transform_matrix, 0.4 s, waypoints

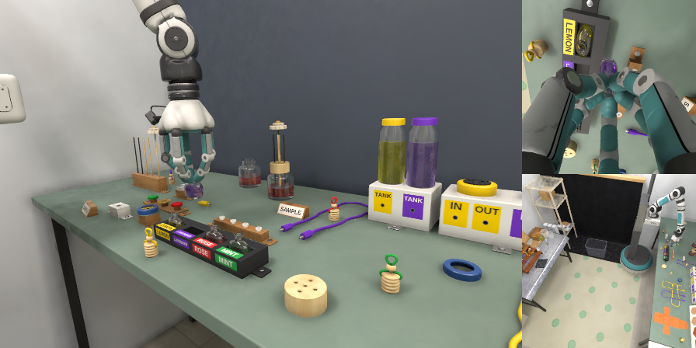R 394 -241 125, 0 1 -100, 74 -67 0, 10, tips 0 -13 146, 12 -4 146, 8 11 146, -7 10 146, -12 -4 146. Base. Camera 50 -743 249, 72 66 -21, 66 -75 -5
matrix: 0.672 0.741 0.001 0.394 0.741 -0.672 0.006 -0.241 0.005 -0.003 -1.000 0.125; gripper: 0.010; thumb: 0.000 -0.013 0.146; index: 0.012 -0.004 0.146; middle: 0.008 0.011 0.146; ring: -0.007 0.010 0.146; little: -0.012 -0.004 0.146
base: 0.000 0.000 0.000

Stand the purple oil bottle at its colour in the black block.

matrix: 0.835 0.550 -0.002 0.348 0.550 -0.835 0.005 -0.295 0.001 -0.005 -1.000 0.101; gripper: 0.000; thumb: 0.000 -0.006 0.142; index: 0.001 0.000 0.140; middle: 0.002 0.002 0.140; ring: -0.001 0.002 0.140; little: -0.002 0.000 0.140
